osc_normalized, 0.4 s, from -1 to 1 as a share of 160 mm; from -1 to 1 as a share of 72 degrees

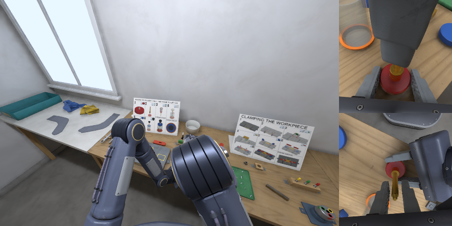R 411 -73 109, 0 0 -100, -25 97 0, 19. L 411 -74 17, 38 -67 -64, -87 -49 0, 48. Base. Camera 60 6 748, 81 6 -58, 7 -100 0

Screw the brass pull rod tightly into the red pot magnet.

[0.000, 0.001, -0.011, 0.000, 0.001, 0.664, 0.65, 0.000, 0.000, 0.000, 0.000, 0.000, 0.000, 0.31, 0.000, 0.000, 0.000]
